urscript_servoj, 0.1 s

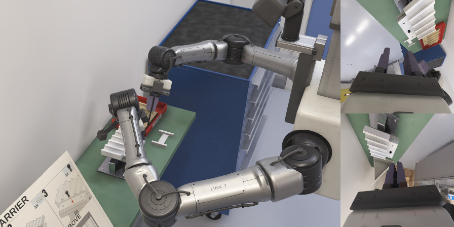R joints 81 24 -74 87 -83 74 -61, 574 -6 204, -1 52 -85, -86 -44 -26, 4. L joints 77 40 -64 97 95 -91 100, 550 158 219, -1 -37 -93, 71 -66 26, 36. Torso joints 357. Base. Camera 24 1215 1205, 29 -74 -61, -92 -39 3
servoj([1.4185, 0.4208, -1.2930, 1.5163, -1.4523, 1.2997, -1.0616]) # right
rq_move(243) # right
servoj([1.3519, 0.6980, -1.1245, 1.6867, 1.6653, -1.5807, 1.7502]) # left
rq_move(157) # left
set_torso([0.357])
set_base([0.000, 0.000, 0.0000])

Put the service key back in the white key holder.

servoj([1.3347, 0.5116, -1.1937, 1.5718, -1.3851, 1.2372, -1.4660]) # right
rq_move(255) # right
servoj([1.3038, 0.6214, -1.0864, 1.6764, 1.6957, -1.4452, 2.1337]) # left
